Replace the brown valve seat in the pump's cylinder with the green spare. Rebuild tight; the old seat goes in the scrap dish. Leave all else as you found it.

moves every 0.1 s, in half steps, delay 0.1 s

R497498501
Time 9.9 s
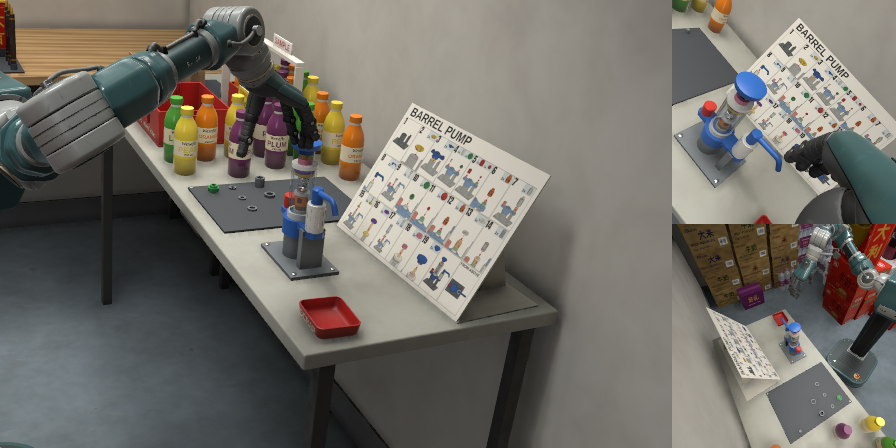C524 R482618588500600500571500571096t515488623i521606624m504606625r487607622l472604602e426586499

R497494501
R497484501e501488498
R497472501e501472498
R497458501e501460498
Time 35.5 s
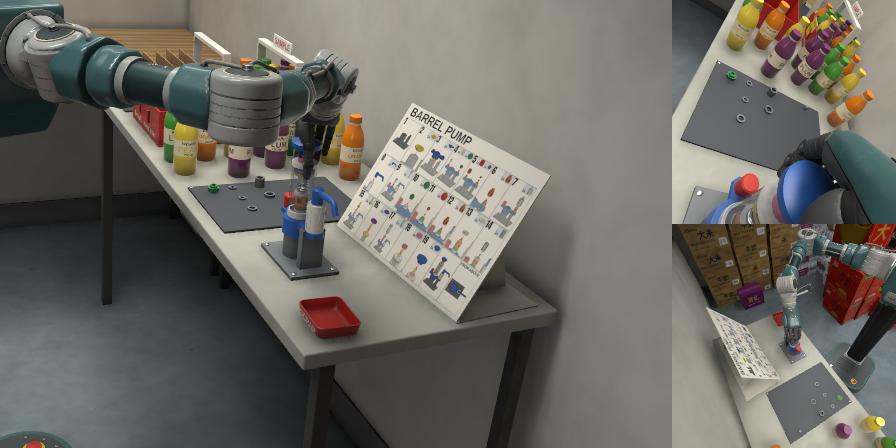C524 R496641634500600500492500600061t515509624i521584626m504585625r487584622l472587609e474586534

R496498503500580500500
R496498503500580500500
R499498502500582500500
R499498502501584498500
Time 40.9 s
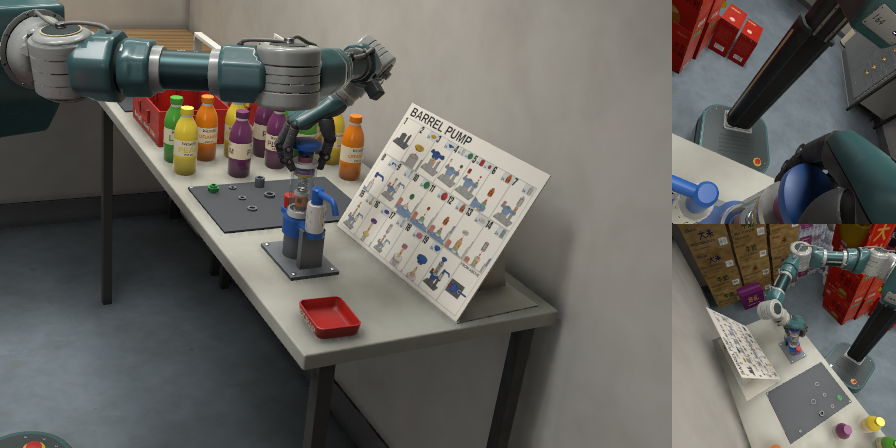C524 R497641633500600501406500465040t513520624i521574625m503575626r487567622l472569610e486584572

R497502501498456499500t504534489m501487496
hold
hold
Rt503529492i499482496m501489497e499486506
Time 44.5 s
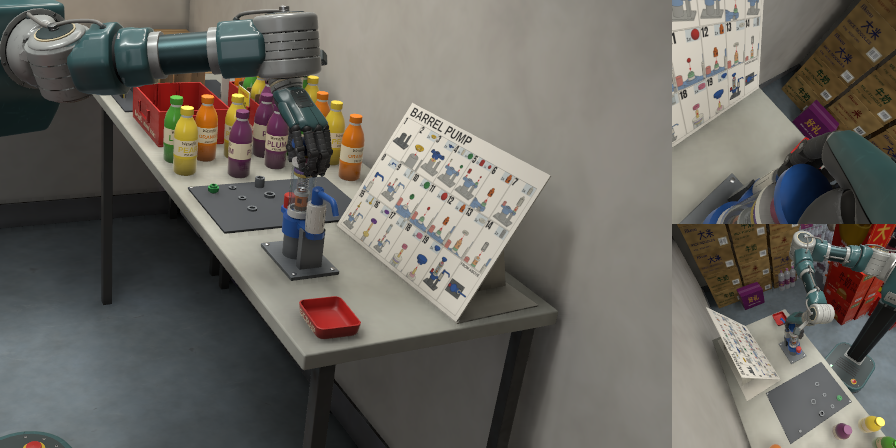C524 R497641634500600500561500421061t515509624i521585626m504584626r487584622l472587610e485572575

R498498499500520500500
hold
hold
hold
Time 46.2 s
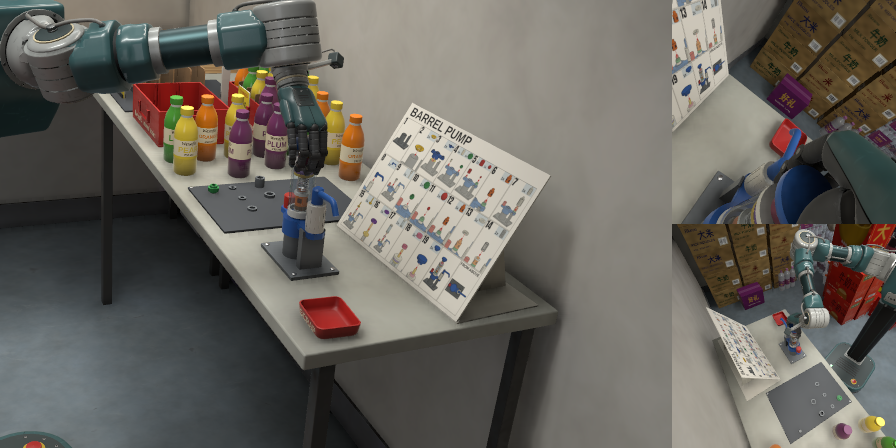C524 R497641634500600500551500414043t515516625i521574626m504574626r487568621l472572609e484570578

R495500502500414500500t503536489i499483496m500490497
R496500500501406498500t502534490
R496502498501404498500t502534489i500479495m501487496r500497500l500497500
R498504499500404500500
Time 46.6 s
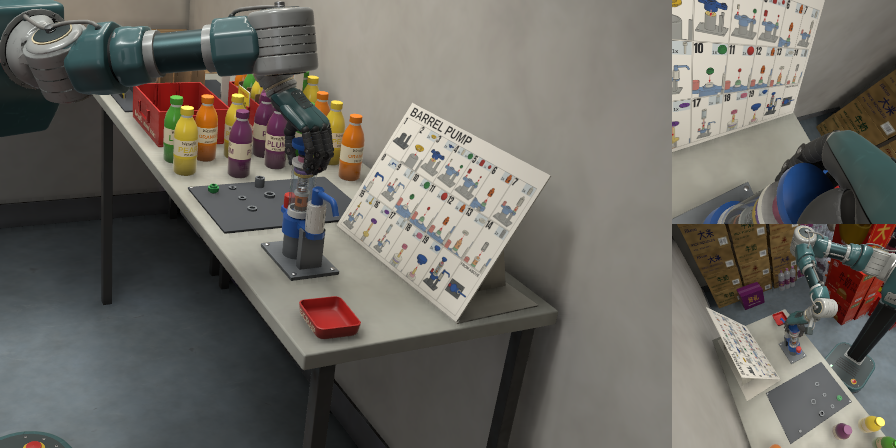C524 R496641635500600500592500460040t516520624i521574625m503575626r487569621l472572609e483570567

R498504499499404502500r500498500
R496504500499404502500
R496504498502404501500
R496504498502402501500
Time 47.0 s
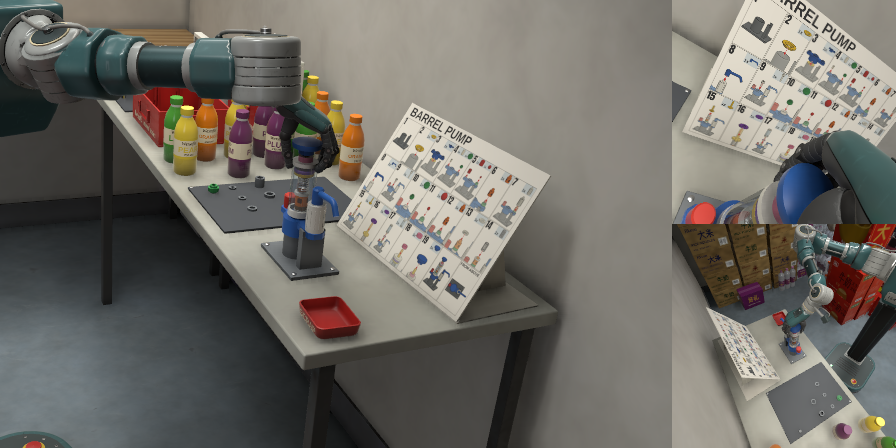C524 R496641635500600499595500530040t516520624i522574625m504574625r487567621l472569609e479576548

R496502498499402502500
R496502498499404502500
R497504496501404503500
R497504496501402503500
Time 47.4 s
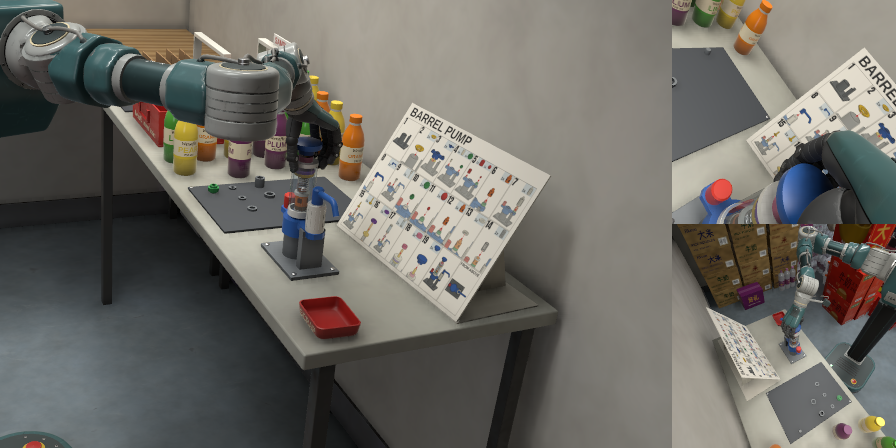C524 R496640635501600499552501585040t516520624i522574625m504575625r487567621l472569609e473584533

R497502496501402503500
R499502497501404503500
R498502499501404503500
R498502499499402502500
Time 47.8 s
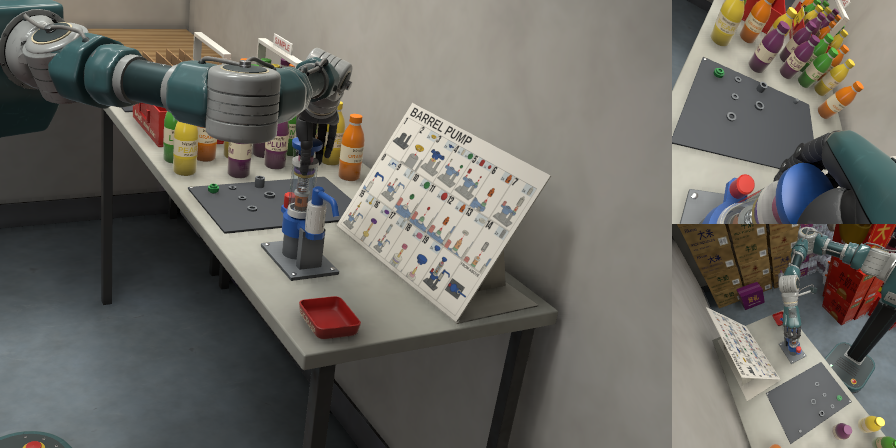C524 R496640634501600500484500599040t516520624i522574625m504575625r487567621l472569609e473585533

R498502499499402502500t500534489
R498502499499402502500
R498502499499402502500
R498502499497404501500
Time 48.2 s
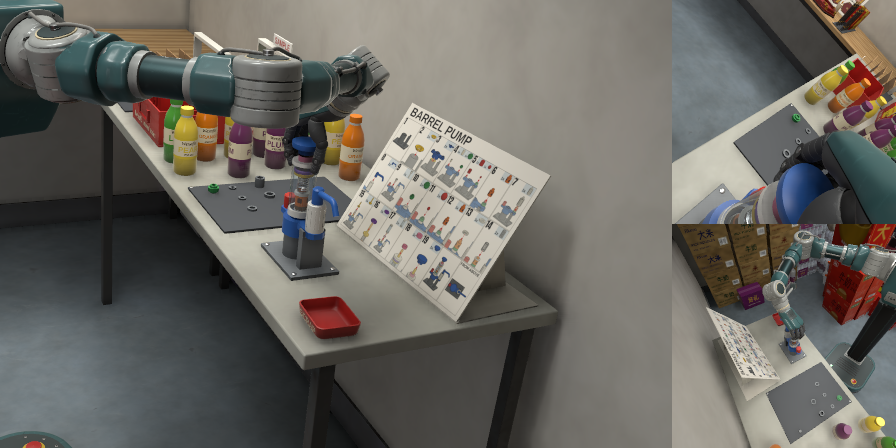C524 R496641634501600501423500564040t515520624i522574625m504575625r487567621l472569609e480583547

R499502502497404501500
R499500502497402501500
R497502501497402501500
R497502501497402501500
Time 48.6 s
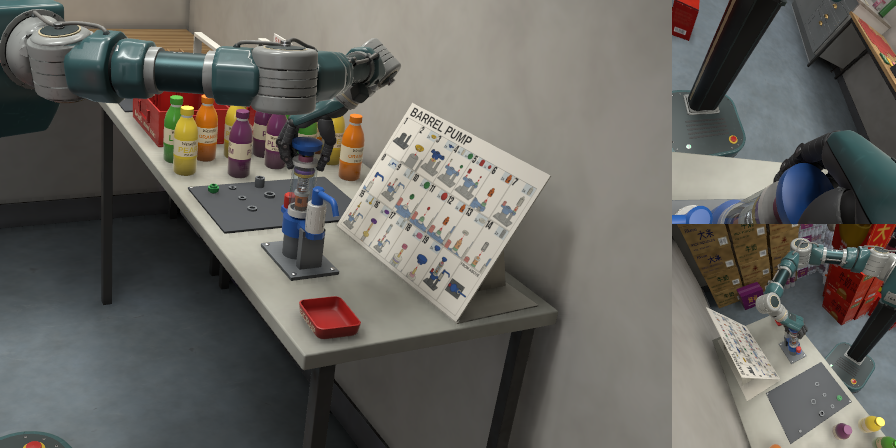C524 R497640634500600501400500498040t514520624i522574625m504575625r487567621l472569609e485583564

R497500501498410499500
R496500503498424499500
R497500501498446499500t504534489i498480495m501485496
R497500501497472501500
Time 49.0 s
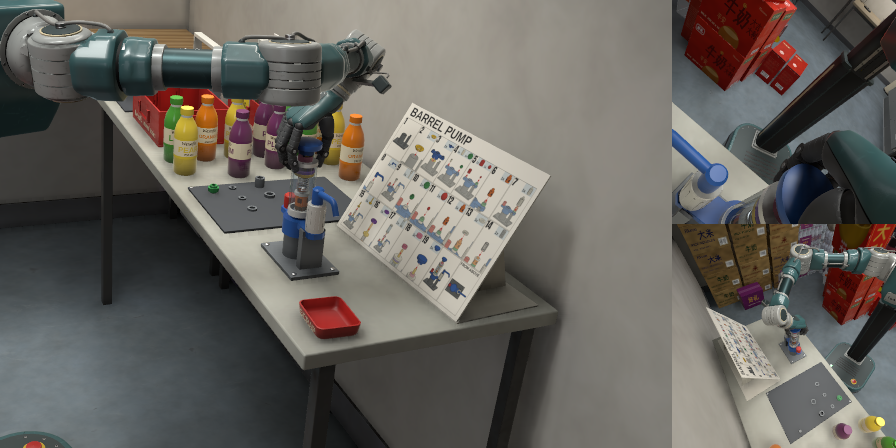C524 R497640634500600501419501441040t514520624i522574625m504575625r487567621l472569609e486584576

hold
hold
R496490500
R496480500t503528492i499483496m500488497
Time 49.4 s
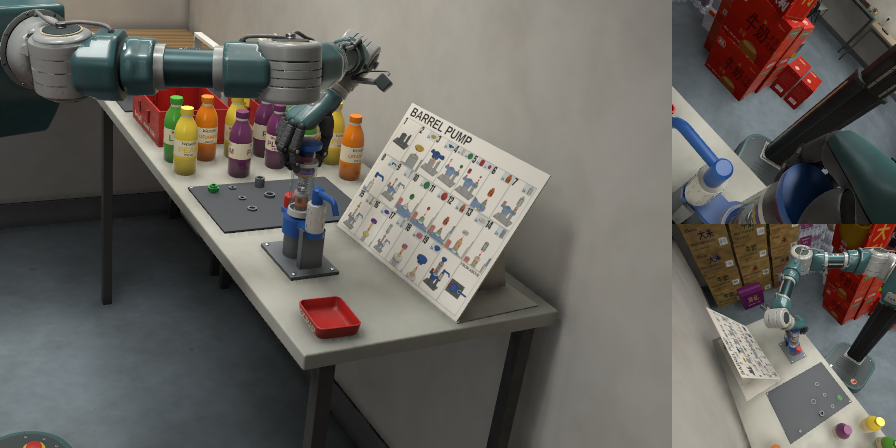C524 R497640634500600500424500435040t514520624i521574625m504575626r487567621l472569609e486584578

R496466500t502520495i499487497m500490497e497474501
R496454500t502514497i499490498m500491498e495456502
R495442502e491444504
R496436503e487438507
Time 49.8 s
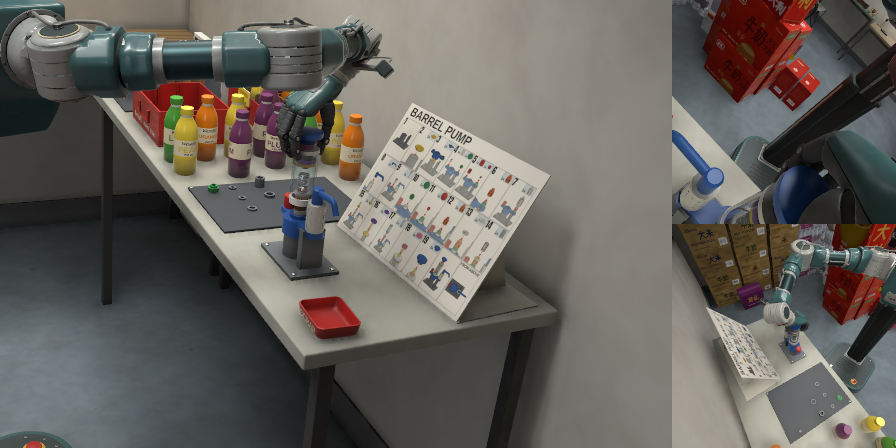C524 R497633634500600500424500435041t515519624i521574625m504575626r487567621l472569609e486578578

R497432501t501517497e485436508
R498434504501502498500e483438511
R498456517500512500500e487460520
R500482536500524500500t500516497m501493498e494488533
